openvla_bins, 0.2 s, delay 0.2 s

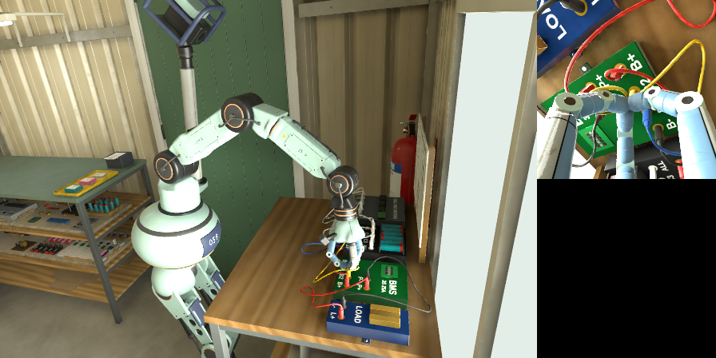R 225 249 1002, 11 97 21, -13 -20 97, 0, tips 0 -5 133, 8 5 134, -8 3 132. Base. Camera 711, -9 -92 -39

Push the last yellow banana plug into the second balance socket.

128 131 130 128 128 128 0 128 129 128 127 127 127 129 128 127 128 128 128
